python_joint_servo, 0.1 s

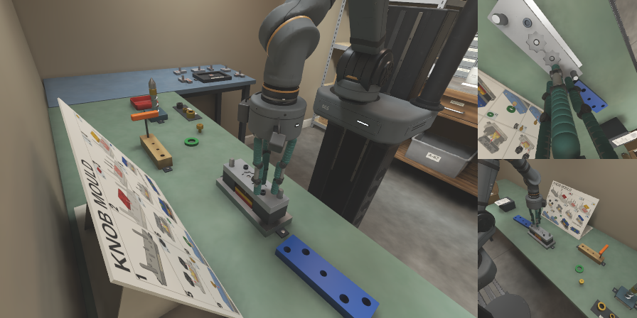R joints -29 22 26 117 -11 44 83, 519 113 923, -1 0 -100, -100 -2 1, 29. Torso joints 761. Base. Camera 833 408 1266, -52 -66 -55, -81 58 7
arm.servo_j([-0.501, 0.389, 0.449, 2.038, -0.195, 0.774, 1.452])
arm.gripper.move(0.029)
torso.move(0.761)
base.move(0.000, 0.000, 0.000)

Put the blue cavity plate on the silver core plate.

arm.servo_j([-0.544, 0.347, 0.407, 1.971, -0.233, 0.905, 1.487])
arm.gripper.move(0.065)
